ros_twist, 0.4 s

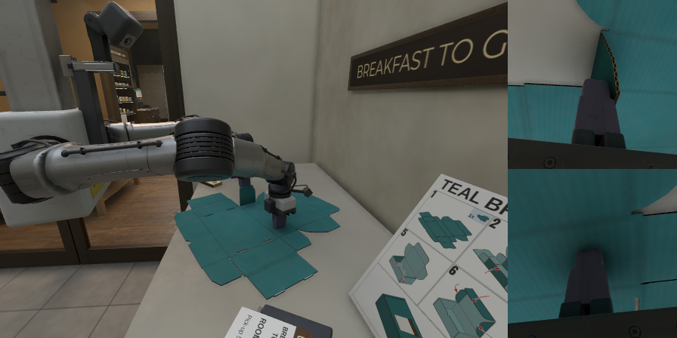R 609 -223 15, 0 0 -100, 22 -98 0, 0. L 561 -15 67, 3 -13 -99, 21 -97 14, 0. Base. Camera 322 -816 408, 31 90 -30, 94 -33 -2

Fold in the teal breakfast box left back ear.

right_twist: {linear: {x: 0.000, y: 0.000, z: 0.000}, angular: {x: 0.00, y: 0.00, z: 0.00}}
right_gripper: {position: 0.000}
left_twist: {linear: {x: 0.021, y: -0.097, z: -0.054}, angular: {x: 0.27, y: 0.06, z: 0.01}}
left_gripper: {position: 0.000}
cmd_vel: {linear: {x: 0.000, y: 0.000}, angular: {z: 0.000}}
